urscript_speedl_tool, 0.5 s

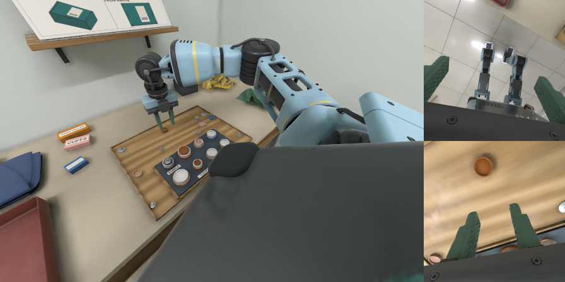R -181 351 448, -1 100 -1, 83 1 56, 39. L -240 115 -82, 0 100 0, 51 0 86, 110. Base. Head -60 45. Camera 435, 0 71 70, 100 0 0

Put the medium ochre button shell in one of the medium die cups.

speedl(in_tool([0.091, -0.007, 0.033, 0.00, 0.00, 0.00]), a=5) # right
rq_move(164) # right
speedl(in_tool([0.000, 0.000, 0.000, 0.00, 0.00, 0.00]), a=5) # left
rq_move(0) # left
set_base([0.000, 0.000, 0.000])
set_head([0.00, 0.00])
